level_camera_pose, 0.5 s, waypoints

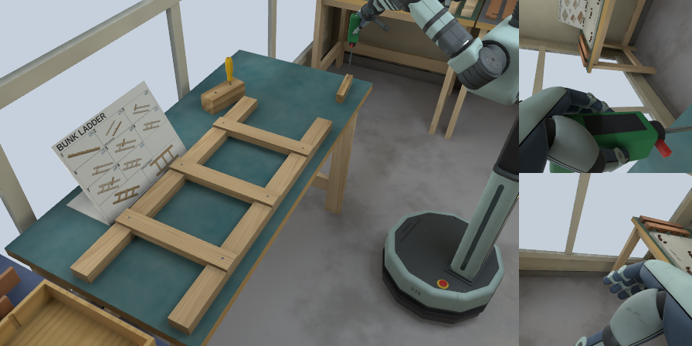R 802 866 2041, -43 89 -18, -39 0 92, 78, tips 12 -6 104, 18 84 105, 3 84 106, -10 85 103. L 390 831 1787, -43 88 19, -30 6 -95, 36, tips 10 -20 104, 21 -68 106, 4 -69 107, -12 -93 101. Base. Camera 1102, 0 67 74, 100 0 0
R701717760457589482461500592078t500500500i500500500m500500500r500500500 L598708697457588519470506405036t500500500i500500500m500500500r500500500 B500500500

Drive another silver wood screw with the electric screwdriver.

Rt500499500 L598719696458588520470507405021t503463483i498518497m500514497r500501500
